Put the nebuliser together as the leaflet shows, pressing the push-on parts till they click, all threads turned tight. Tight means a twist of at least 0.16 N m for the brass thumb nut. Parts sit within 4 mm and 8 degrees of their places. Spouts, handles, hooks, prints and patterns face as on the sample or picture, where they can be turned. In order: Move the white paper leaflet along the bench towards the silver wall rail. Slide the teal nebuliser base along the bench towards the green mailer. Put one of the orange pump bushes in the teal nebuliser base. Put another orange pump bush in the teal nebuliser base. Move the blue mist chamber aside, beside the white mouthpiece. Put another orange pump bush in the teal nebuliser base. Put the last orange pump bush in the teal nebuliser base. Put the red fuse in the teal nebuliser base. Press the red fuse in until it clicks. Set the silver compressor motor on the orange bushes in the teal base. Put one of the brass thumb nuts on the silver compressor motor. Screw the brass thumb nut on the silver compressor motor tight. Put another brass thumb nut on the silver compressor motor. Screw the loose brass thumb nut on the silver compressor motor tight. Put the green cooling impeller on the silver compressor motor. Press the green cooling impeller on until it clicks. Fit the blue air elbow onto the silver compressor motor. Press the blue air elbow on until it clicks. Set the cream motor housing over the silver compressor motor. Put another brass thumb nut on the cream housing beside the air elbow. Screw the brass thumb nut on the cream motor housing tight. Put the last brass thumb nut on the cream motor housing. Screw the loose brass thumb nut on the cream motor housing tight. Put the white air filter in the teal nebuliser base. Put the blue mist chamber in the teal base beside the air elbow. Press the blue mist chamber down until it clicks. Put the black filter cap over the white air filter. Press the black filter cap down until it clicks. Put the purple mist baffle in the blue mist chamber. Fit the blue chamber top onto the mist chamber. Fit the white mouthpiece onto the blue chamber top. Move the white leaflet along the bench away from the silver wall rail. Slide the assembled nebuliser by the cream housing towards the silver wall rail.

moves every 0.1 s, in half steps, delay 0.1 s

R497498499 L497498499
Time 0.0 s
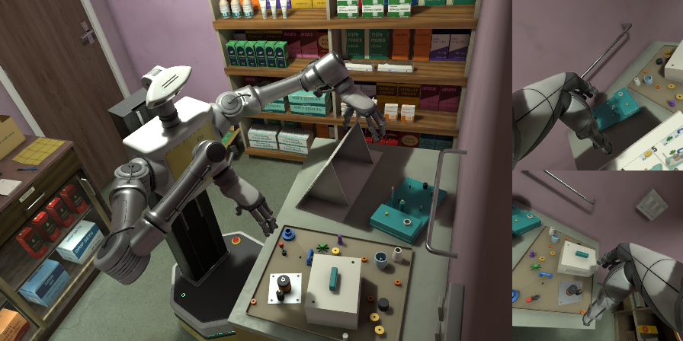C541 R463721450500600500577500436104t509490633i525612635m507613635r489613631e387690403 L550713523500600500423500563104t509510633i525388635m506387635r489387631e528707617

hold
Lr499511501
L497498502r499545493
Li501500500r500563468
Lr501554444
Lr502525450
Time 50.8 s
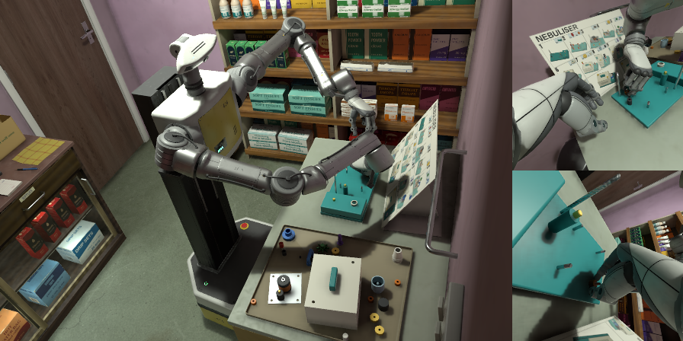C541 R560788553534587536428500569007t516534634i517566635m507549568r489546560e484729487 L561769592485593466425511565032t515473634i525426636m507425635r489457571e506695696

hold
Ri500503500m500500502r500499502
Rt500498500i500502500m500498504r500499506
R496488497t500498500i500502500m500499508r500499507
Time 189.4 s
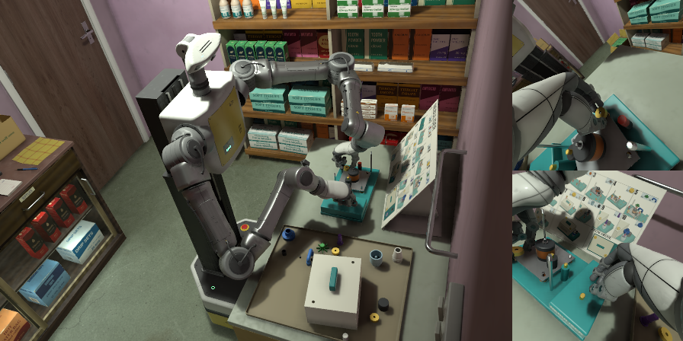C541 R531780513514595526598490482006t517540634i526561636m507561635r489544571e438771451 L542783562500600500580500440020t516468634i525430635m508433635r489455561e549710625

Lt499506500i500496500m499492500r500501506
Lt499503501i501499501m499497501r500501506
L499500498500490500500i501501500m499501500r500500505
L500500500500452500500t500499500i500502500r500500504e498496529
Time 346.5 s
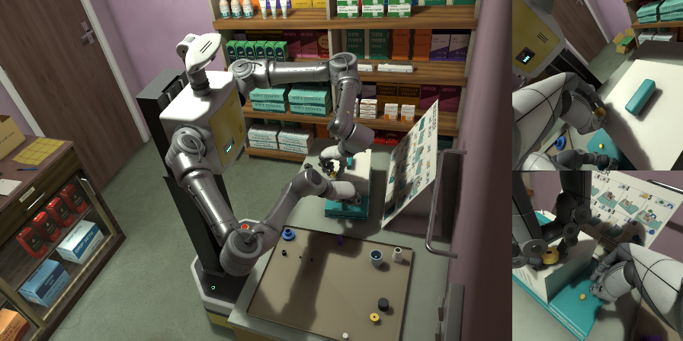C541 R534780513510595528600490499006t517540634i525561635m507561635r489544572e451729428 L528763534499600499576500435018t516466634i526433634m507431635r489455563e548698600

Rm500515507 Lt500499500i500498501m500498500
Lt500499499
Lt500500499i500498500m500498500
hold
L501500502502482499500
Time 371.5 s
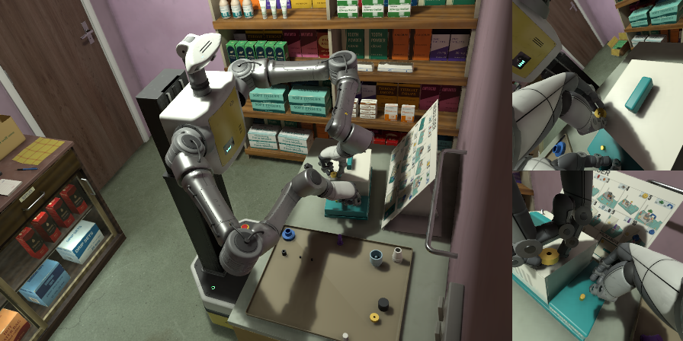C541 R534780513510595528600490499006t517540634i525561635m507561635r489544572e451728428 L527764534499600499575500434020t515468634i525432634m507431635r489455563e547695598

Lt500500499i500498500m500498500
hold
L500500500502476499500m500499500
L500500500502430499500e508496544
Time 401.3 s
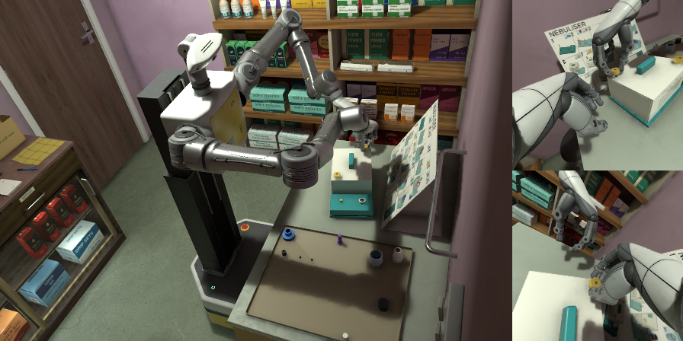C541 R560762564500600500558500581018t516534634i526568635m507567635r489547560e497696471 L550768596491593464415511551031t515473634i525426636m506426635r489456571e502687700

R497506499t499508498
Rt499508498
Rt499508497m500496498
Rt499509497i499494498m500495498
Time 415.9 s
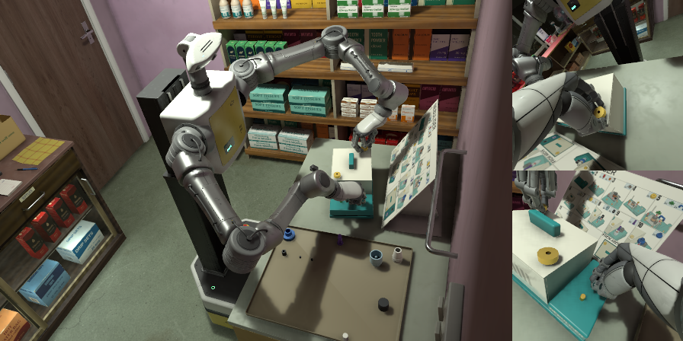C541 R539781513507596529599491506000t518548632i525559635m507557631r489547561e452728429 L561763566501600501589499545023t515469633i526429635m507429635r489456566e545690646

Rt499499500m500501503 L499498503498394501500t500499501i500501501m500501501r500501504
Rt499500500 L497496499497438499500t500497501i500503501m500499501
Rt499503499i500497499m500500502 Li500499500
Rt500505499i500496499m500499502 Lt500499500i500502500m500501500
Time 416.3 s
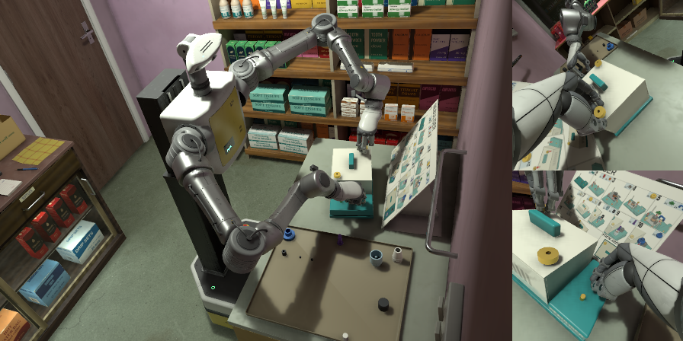C541 R539781513507596529599491506000t518547632i525559634m507557631r489547560e452728429 L560763566500600501542499591024t515469634i526429636m507428636r489457571e538683660

Rt500505499 L500500500498516501500t500496499i500504499m500504499r500499499
Rt500504499 L498498501500556500500t501491497i499508498m500507498r500500497
Rt499502499i499497499m500500502 L497500499500596500500t501488497i499509498m500507498r500500497e537536427
Rt499500500i499498499m500501503 L499500496500616500500t500490497r500500497
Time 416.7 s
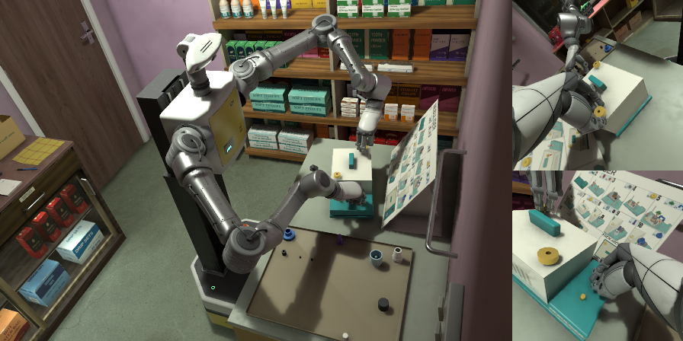C541 R539781513507596529599491506000t518548632i526559635m507557631r489547560e453728429 L561763566501600500554500584018t516465634i526430636m507430635r489456570e540685659

Rt499497500i499499499m500502503 L499498496500620500500t500491497r500500497e537528394
Rt499497501r500499501 L497498499502618499500t500490497i499506498r500500497
Ri500499500r500499502 L497500499502618499500t500490497r500499497e524516397
Rt499501500i500498500m500501503 L497500499502618499500t500490497r500499497
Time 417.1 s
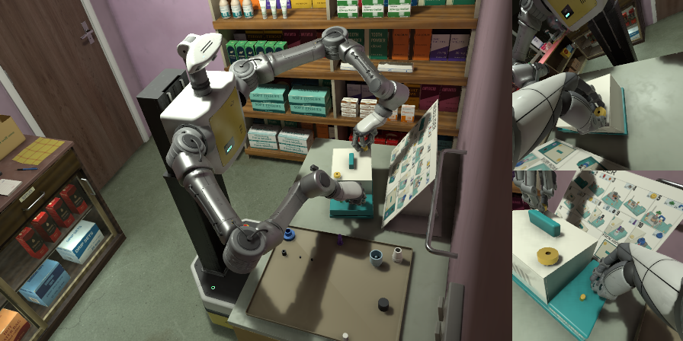C541 R539781513507596529599491506000t518547632i525559634m507556631r489547560e453728429 L561763566500600499599500517017t516465633i526432635m507431635r489457566e547691640

Rt500505499i499496499m500500502 L497498499504606499500t500493498i499503499m500503499r500500499
Rt500504499r500500499 L497498499504560499500t500498500i500501500m500501500r500501501
Rt499502500i499497499 L498498501504506499500t500499500i500499500m500499500r500501502e501494485
Rt499499500i500498499m500501503r500501498 L498500501502446499500t500500499i500499500m500498500e496490523
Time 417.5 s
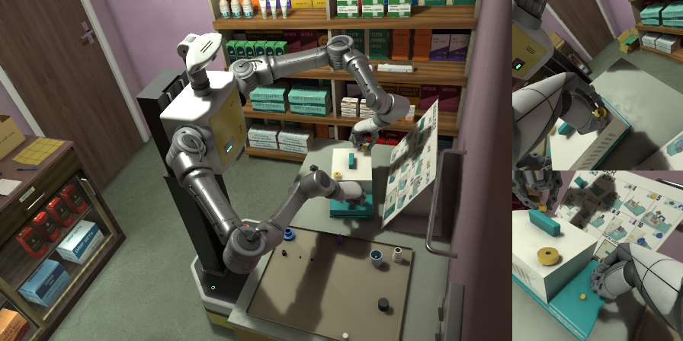C541 R539781513507595529599491506000t518548632i525559635m507557631r489546562e453728429 L561763565499600499588500452018t516466634i526432635m507432635r489456564e549694626

Rt499497500i500499499m500502503r500501500 L499500503502404499500i500499500
Rt499496501i500500499m500503503r500500501 L500498504500382500500t500500499i500498500m500498500
Rr500499503 L500498504500380500500t500501500i500497500m500498500e478488596
Rt499501500i500498500m500501503 L499498503500380500500i500498500
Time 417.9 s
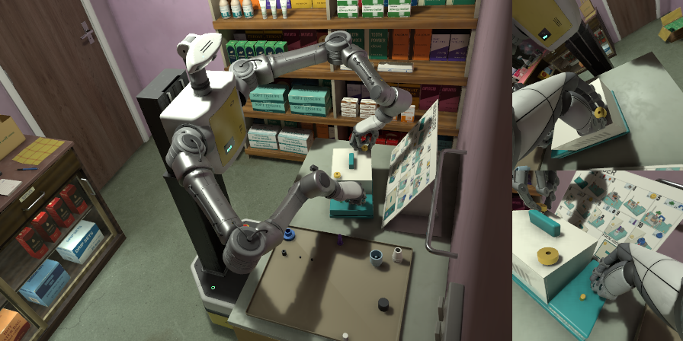C541 R539781513507595529599491506000t518547632i525559635m507557631r489547561e453728429 L561763565500600500600500493021t516468633i526431635m507430635r489457565e548692636

Rt500505498i499495499m500499502r500499500 L498498501498378501500e468476597
Rt500505499r500500498 L498498501498378501500t500501500i500499500r500500503
Rt500504499r500501498 L499498503497394499500t500500501i499502500m500502500r500500506e462462576
Rt499503499i499497499m500500502r500501498 L498498501497438499500t500497501i499505500m500505500
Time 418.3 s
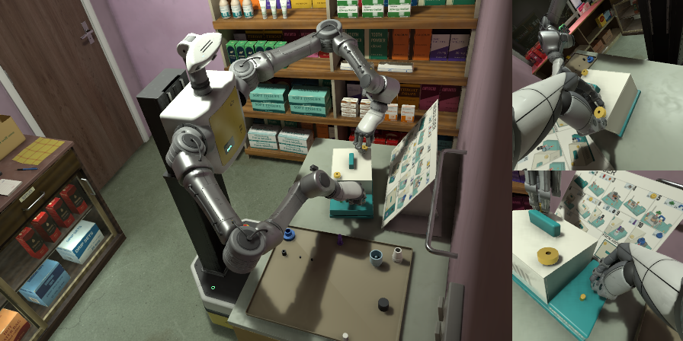C541 R539781513507596529599491506000t518548632i525559635m507556631r489545562e452728429 L561763566500600501563499577024t515469633i526429635m507428635r489457566e541686656

Rt499500500i500498499m500501503 Li500505500m500500501
Rt499498500i500499499m500502503 L499498498498498501500t500499500i500501500m500501500
Rt499497501i500499500r500500501 L500498500498516501500t500497498i500501499m500502498r500500499
Rt499497501r500499502 L500498500500556500500t500492497i499504498m500505497r500500497
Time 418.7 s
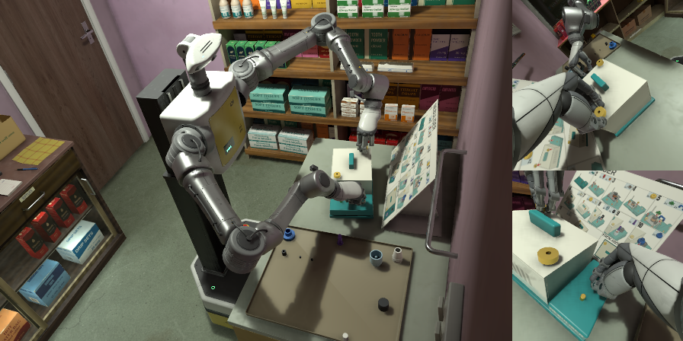C541 R539781513507596529599491506000t518548632i525559635m507556631r489546560e453728429 L560763566500600500541500591020t516467634i526431636m507429636r489457571e538683661

Rt499500500i499498499m500502503 L499500498499596498500t501490497i499506498m500506497e539540426
Rt499501500i499497499m500501503 L499500496500616500500t500492498r500500497
Rt499500500i500498499m500502503r500501499 L499498496500618500500t500492498m499506498r500500497e537526394
Rt499501500m500501503 L497498497502620499500t500491498r500500497
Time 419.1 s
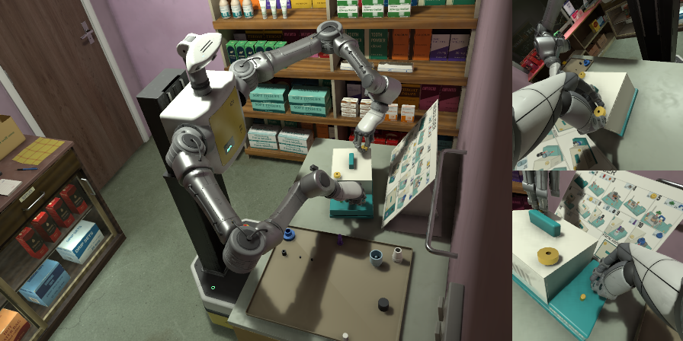C541 R539781513507596529599491506000t518548632i525559635m506556631r489545562e453728429 L561763566501600499583500556017t516464633i526432635m507430635r489457568e544689650

Rt499500500m500502503 L497498497502620499500t500491498r500500497e523512395
Rt499499500 L497498497502620499500t500490497r500499497
Rt499499500 L497498497502604499500t500493498i500503499m500503499r500500499
Rt499499500r500499501 L496498500504560499500t500498500i500501500m500501500r500500501
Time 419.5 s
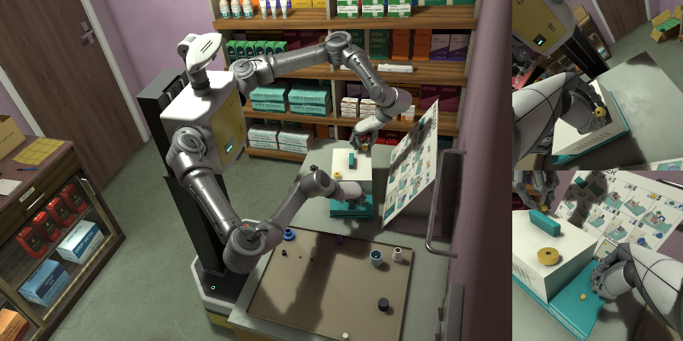C541 R539781513507596529599491506000t518548632i526559635m506556631r489546561e453728429 L561763565500600498597500476017t516465634i525433635m506431635r489456564e549693631

Rt499501500 Lt500501500i500499500m500499500
Rt500503499i499497499m500501502r499500500
Rt500504499m500500502r500501499 Lt500500499i500498500m500498500r500500501
Rt500503499 Li500498500m500498500
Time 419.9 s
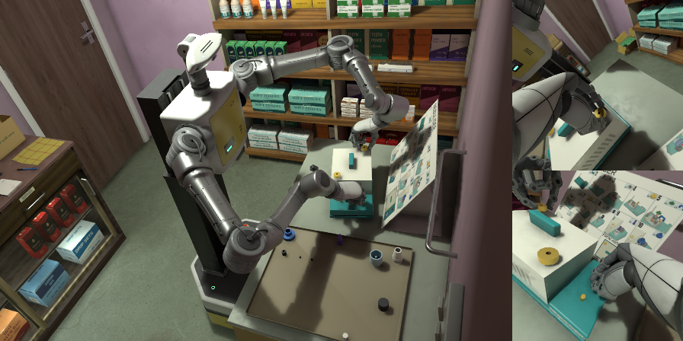C541 R539781513507596529599491506000t518548632i525559635m506556631r489546562e453728429 L561763565500600500587500451020t515468634i526432635m506431635r489456565e549693626

Rt499503499 Li500498500
Rt499502499r500500499 Lt500499500
Rt499502499m500501502
Rt499501499 L497500499m500501500
Rt499502499
Rt500504499i499496499m500499503
Rt500505499
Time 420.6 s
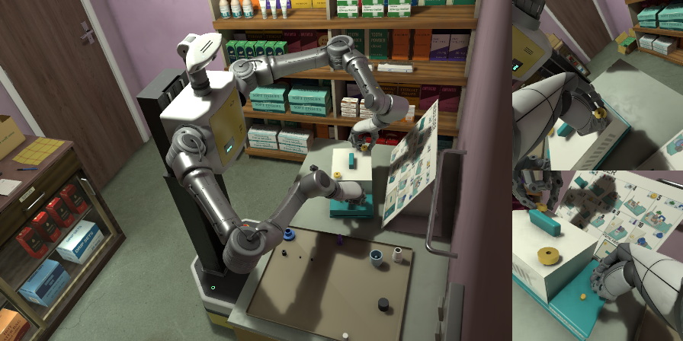C541 R539781513507596529599491506000t518548631i525559635m507557630r489547560e453728429 L561763565500600500587500451023t515469634i526430635m506429635r489456566e549693626

Rt500505499
Rt499503499i500497499m500501502 L497500499500498500500
Rt499500500i500499499m500502503 L497500499500466500500t500498499e497494514
Rt499497500m500503503r500500501 L498500501500422500500
Rt499496501i499500500r500499502 L499498503500392500500
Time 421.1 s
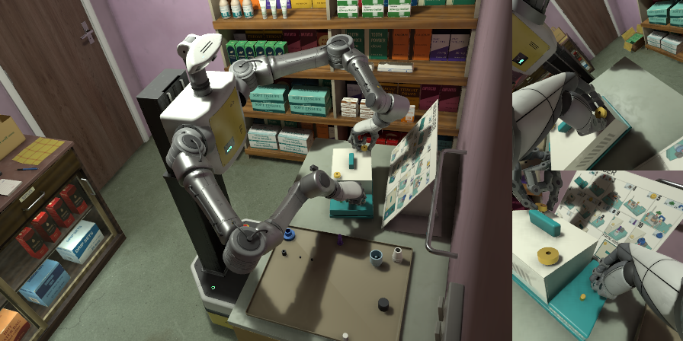C541 R539781513507595529599491506000t518548632i526559635m507556631r489547560e453728429 L560764565501600500594500465022t515469634i526430635m506430635r489456566e549693627

Rt499497501r500499503 L500496504498382501500e485492587
Rt499502500i499498499m500501503 L500498504498380501500
Rt500505498i499495498m500499502r499500500 L499496503498380501500e469474599
Rt500505498m500500502r500501498 L497498503498380501500t500498500
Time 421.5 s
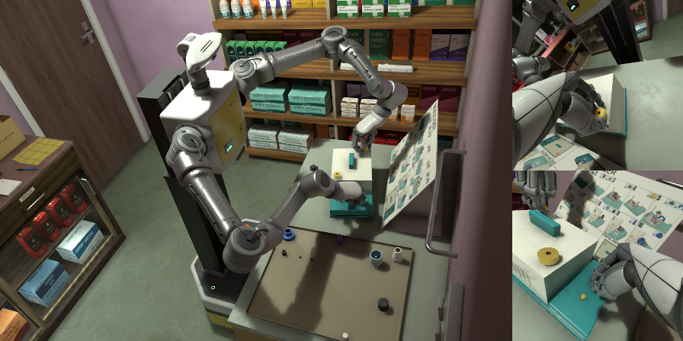C541 R539781513507596529599491506000t518547632i525559635m506556631r489546563e452728429 L560764565501600501590499544022t516469633i526430635m506430635r489456566e546691644

Rt500503499i500497499 L498496501498382501500t500502501i500499501m501499501r500500505
Rt499503499 L498498501496414501500t499503501i500502501m501503501e470472558
Rt499503499r500500499 Li500504501
Rt499503499 Lt500497499i500502499m500501499
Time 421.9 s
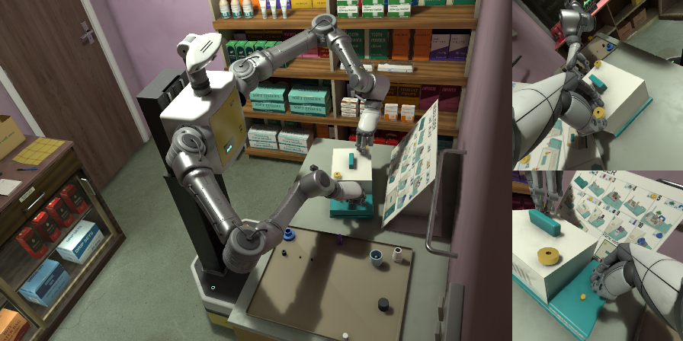C541 R539781513507596529599491506000t518548632i525559635m507556631r489546561e453728429 L560763566500600500541500591023t515470634i526430636m507430636r489457570e539684660

Rt499503499 L499500498500502500500t501491498i499502498m499503498r500500499
Rt499503499 L500498500500534500500t501487497i499504498m499505497r500500497
Rt499502499 L499498498499580498500t501489498e530534444
Rt499502499 L499498496499610498500t500491498i499506499r500500497
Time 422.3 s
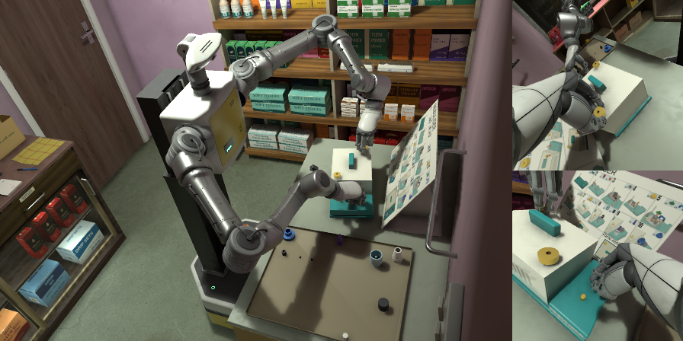C541 R539781513507596529599491506000t518548632i525559635m507556631r489546560e453728429 L560764566500600500554500584018t516465633i525431635m506431635r489456569e539685660

Rt499502499 L496498495500618500500t500491498m500506498r500500497e541534397
Rt499503499 L496498495500618500500t500490497r500500497
Rt500505499i499496499m500500502 L497498497502620499500t500490497r500499497e528516391
Rt500505498 L497498497502620499500t500489497i500504499m500504499r500499497
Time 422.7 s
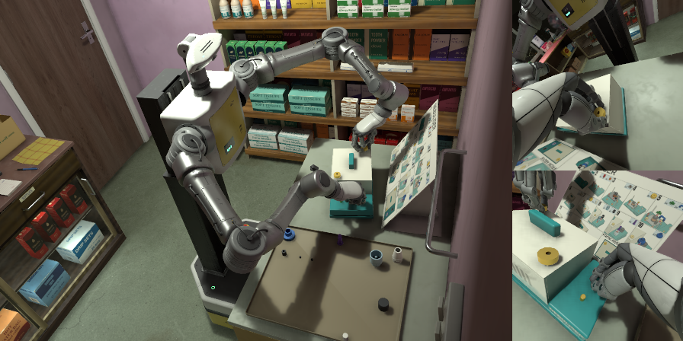C541 R539781513507596529599491506000t518548632i525559635m506556631r489546560e453728429 L561764566500600498598500518018t516467634i525433635m506432635r489456565e546691643

Rt500504499 L496498495504618499500t500489497m500503499e515508407
Rt499502500i499497499m500501503 L495498498504586499500t500495499i500501500m500501500r500501500
Rt499501500i500498499 L495498498502538499500t500500499i499500500m500500499r500501502
Rt499499500i500499499m500502503 L496498500502474499500t500501500i499499500m500499500
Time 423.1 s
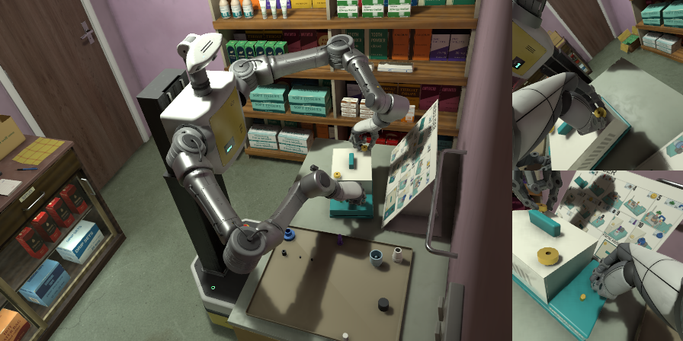C541 R539781513507596529599491506000t518548632i525559635m507556631r489546560e453728429 L561763565500600499588500452019t516468634i525433635m506433635r489456563e549693627

Rt499497501m500503504r500500501 L498500501502420499500m500498500e497500537
Rt499496501i500499500r500499502 L499500503502390499500t500499500i500498500
Rt499498501m500502503r500499503 L499498503500382500500t500501500i500498500m500498500e483488585
Rt499499500r500499502 L499498503498380501500t500501500i500498500
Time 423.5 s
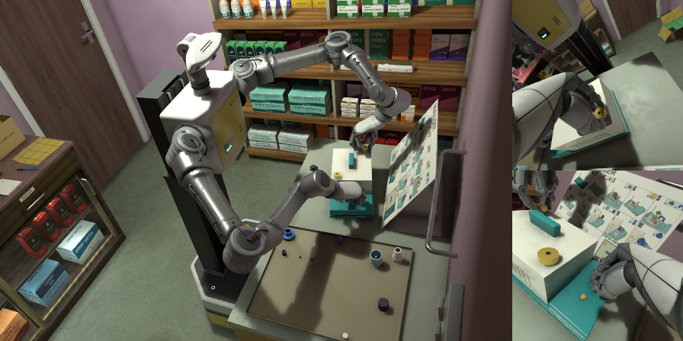C541 R539781513507596529599491506000t518547632i526560635m506556631r489546562e452728429 L560764565501600501600499504022t515469634i525431635m506431635r489456565e548693634

L499496503498380501500i500499500e469476599
Rt499497501m500503503 L499498503498380501500m500499500
Rr500500501 L498498501498382501500i501500500m500499501r500500507
Rt499499500m500502503 L498498501498414501500t501496500i501503500m500503500e470472558
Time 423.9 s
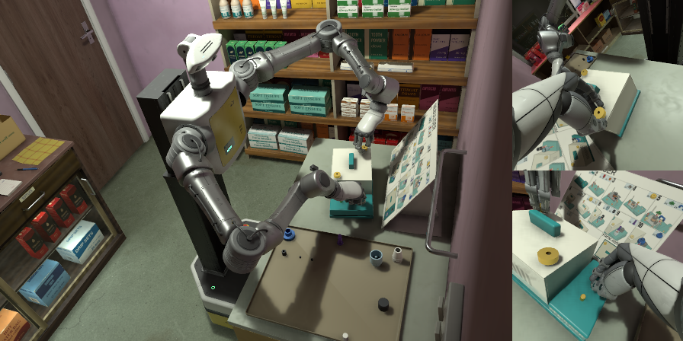C541 R539781513507596529599491506000t518547632i526559635m506556631r489545563e453728429 L560764566500600501564499577024t515470634i525430635m506429635r489456565e542688653

L497496499i501504500m500504500r500500505
Rr500500499 Lt501496500m500502500
Rt499501500i499498499m500501503 L499500498497502499500t500499500i499500500
Rt500504499i499497498m500500502r500501498 L500500500497534499500t500494498i499501499m500503498r500500498
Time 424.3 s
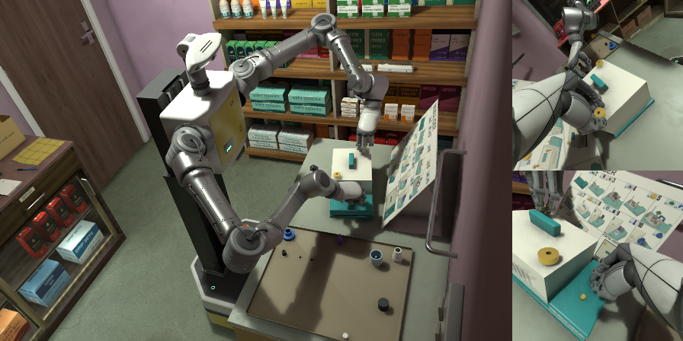C541 R539781513507596529599491506000t518547632i526559635m506556631r489545564e453728429 L560763566500600501541499591019t516467634i526433635m506431635r489457571e538684661

Rt500505498i499496498r500501498 L500500500500578500500t501489497i499504499m500505498r500500497e532532441
Rt500504499r500501498 L499500496500610500500t500490497i499506498r500500497
Rt500504499 L498498494500620500500t500491498m500507498r500500497e542534395
Rt500505499 L496498495500620500500t500490498i499506499r500500497
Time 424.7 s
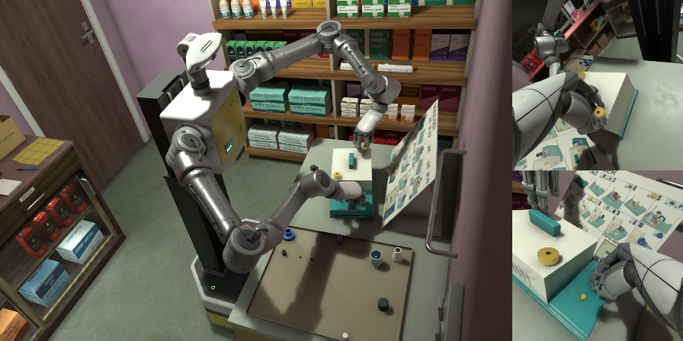C541 R539781513507596529599491506000t518548632i525559634m506556631r489546561e453728429 L560764566501600499583500556017t516465633i525433635m506431635r489457568e543689653

Rt500504499 L496498495502620499500t500490497i500505499r500500497e528516391
Rt499503499i499497499 L496498495502620499500t500489497m500505498r500499497
Rt499501500m500501503r500500499 L496500495502620499500t500489497i500503499e515508407
Rt499500500i500498500 L496498495502586499500t500495499i499501500m500502500r500500499
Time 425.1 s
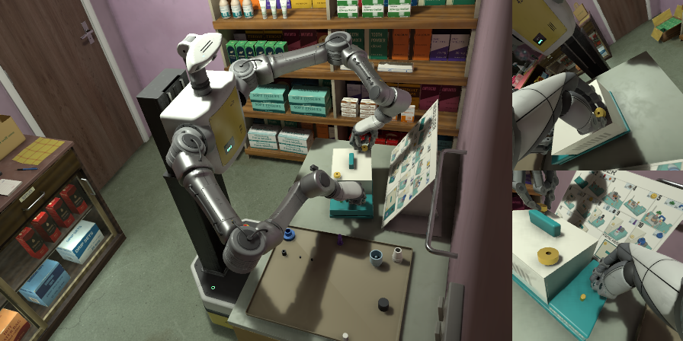C541 R539781513507596529599491506000t518549632i525559635m506556631r489546561e453728429 L561763566500600498597499476017t516467634i526434635m507432635r489456564e548693634

Rt499499500m500502503 L495498498t500500501i499500500m500499500r500501502
Rt499497501i500499500r500500501 Lt500501500i499499500
Rt499496501m500503503r500499502 Li500499500m500499500
Rt499495502i499500500m500504504r500499504 L497500497t500500499i500498500m500498500
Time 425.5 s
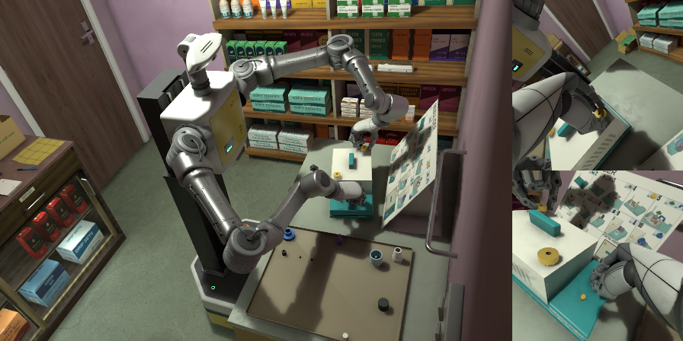C541 R539781513507596529599491506000t518548632i526559635m506556631r489546560e453728429 L560763566500600499587499451020t515469635i525433635m507432635r489457566e549693627

Rr500499504 Lt500501499i500498500m500497500
Rr500499504 Lt500502500i500497500
L498500501502498499500i500498500
Rt499494502r500499502 L498500501502466499500
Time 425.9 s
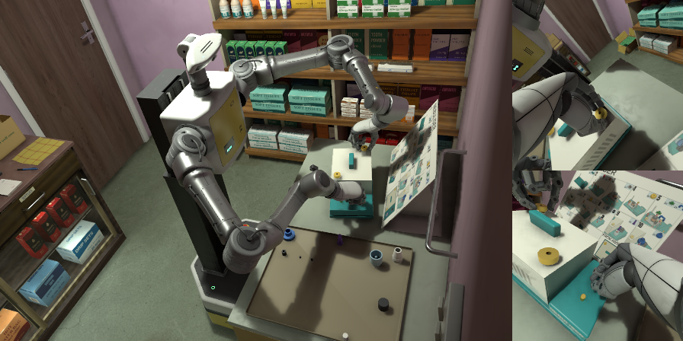C541 R539781513507596529599491506000t518548632i525560635m506556631r489545565e453728429 L560763565500600499587500451024t515470634i525431635m507429635r489457566e549693626

L499498498500422500500i500499500r500500502
Rt499493502i501500500m501504504r500500502 L500498500498392501500i500498500m500499500r500500503e491496567
Rr500500502 L501498502498382501500i501498500r500500504
L499498503498380501500r500500503e479486593
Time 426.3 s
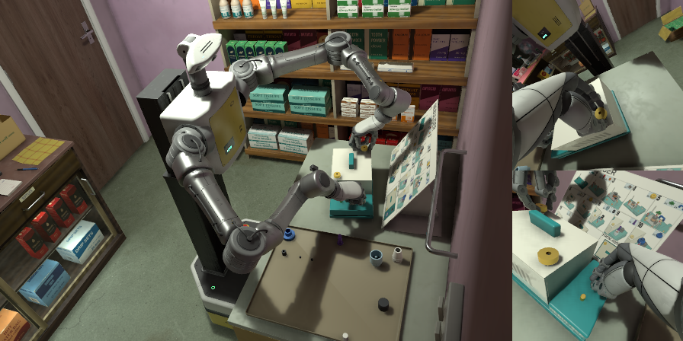C541 R539781513507595529599491506000t518548632i525560635m506556631r489544567e453728429 L560764565501600500600499494026t515471634i525429635m507428635r489457568e548693634

L499498503499380503500r500500502
Rr500500501 L499498503498380501500e463470597
Rm500505504 L499498503498382501500t500499500r500500501
L498496501498414501500t501495500i500504500m500504500
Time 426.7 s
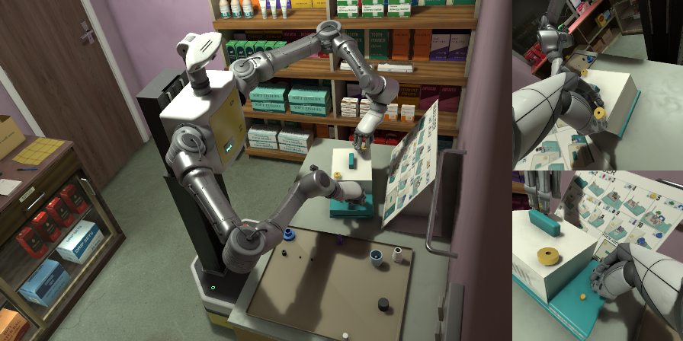C541 R539781513507596529599491506000t518547632i526560636m507556631r489544569e452728429 L560764565500600501564499577027t515471634i526428635m507428635r489457571e542688653

L497496499496460500500
L499500496497492499500t501495500i500505500m500504500
L499500498497504499500t500498500i499500500m500500499
Rr500500501 L499500498500536500500t500494498i499501499m500502499r500500498e514510474
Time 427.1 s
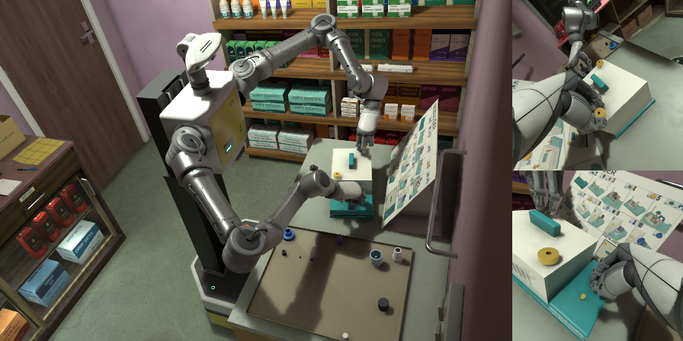C541 R539781513507596529599491506000t518547632i526560636m506557631r489544569e452728429 L560763565500600500540500591020t516468634i526432635m507431635r489457571e538684661

L500500500500578500500t501489496i499503498m500504498r500500497
L500498496500608500500t501489496m500506498r500500497
L498498494500618500500t500490497i500504499m500506498r500500497e541532397
L498498494500620500500t500490497r500500497
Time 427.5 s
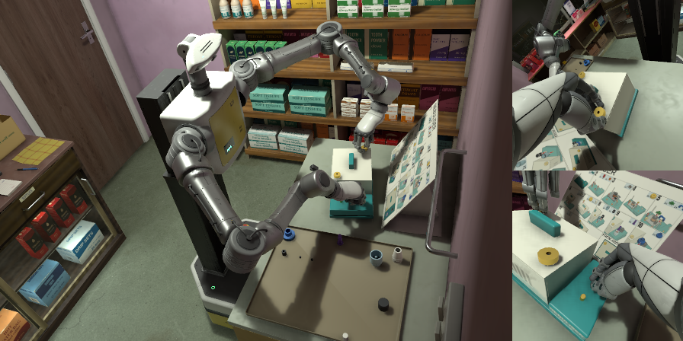C541 R539781513506596529599491506000t518547632i526560636m506556631r489544570e453728429 L560764566501600499583500556017t516465633i525433634m507431634r489457568e543689653

L496498495502620499500t500490498r500500497e531520388
L496498495502620499500t500489497r500499497
L495498493502620499500t500490498m500504499e514504405
L494498496502586499500t500495499i500501500m500502500r500500499e510504434
